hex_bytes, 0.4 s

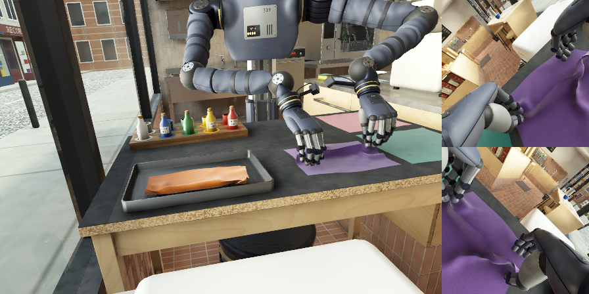R 219 292 682, 2 100 -6, 35 -7 -93, 41, tips 15 19 124, 21 75 125, 4 75 125, -13 74 122, -28 75 109. L 397 276 717, 1 100 -6, 1 5 100, 0, tips 15 -37 125, 21 -51 126, 4 -49 126, -12 -47 122, -27 -49 109. Base. Camera 311, -2 34 94, 100 7 0

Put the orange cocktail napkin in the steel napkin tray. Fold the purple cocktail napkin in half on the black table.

7FA7C680C828808802A1E7F98097FC8007E37FF8007E58008007DC8007FE7E3800800800800800800800FFF800800800800800800800800800800800800800800800800800800
